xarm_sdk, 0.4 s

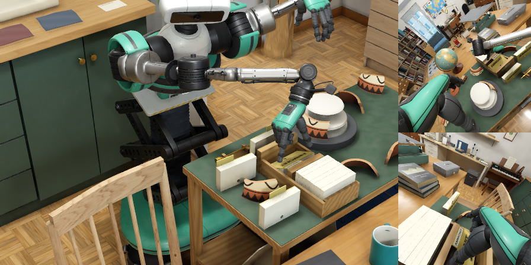R 678 9 116, 29 2 -96, 9 -100 1, 71, tips 15 -12 123, 16 104 124, 6 44 75, -10 40 66, -21 39 60. L 427 252 323, 0 0 -100, -100 8 0, 96, tips 15 12 123, 21 -106 124, 4 -106 125, -13 -107 122, -28 -104 102. Base. Camera 1819 -1005 1235, -70 43 -57, 53 85 -2
right.set_servo_cartesian([678.1, 9.0, 115.9, 179.5, -16.7, 5.5])
right.set_gripper_position(632)
right.move_thumb(15.0, -12.4, 122.9)
right.move_index(15.7, 104.2, 124.3)
right.move_middle(6.1, 43.7, 74.9)
right.move_ring(-9.5, 39.9, 66.3)
right.move_little(-21.2, 39.0, 59.5)
left.set_servo_cartesian([427.1, 251.8, 322.8, 179.8, -0.1, -94.7])
left.set_gripper_position(850)
left.move_thumb(15.1, 12.0, 123.1)
left.move_index(21.1, -105.7, 124.2)
left.move_middle(4.0, -106.2, 125.3)
left.move_ring(-12.5, -106.9, 121.5)
left.move_little(-28.1, -104.4, 102.2)
base.move(0.0, 0.0, 0.0)

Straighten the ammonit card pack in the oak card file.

right.set_servo_cartesian([679.3, 8.6, 107.6, 179.5, -16.6, 5.5])
right.set_gripper_position(445)
right.move_thumb(15.2, 3.1, 124.0)
right.move_index(14.9, 89.7, 125.3)
right.move_middle(6.1, 43.6, 74.8)
right.move_ring(-9.5, 40.0, 66.5)
right.move_little(-21.2, 38.9, 59.1)
base.move(0.0, -0.1, 0.0)
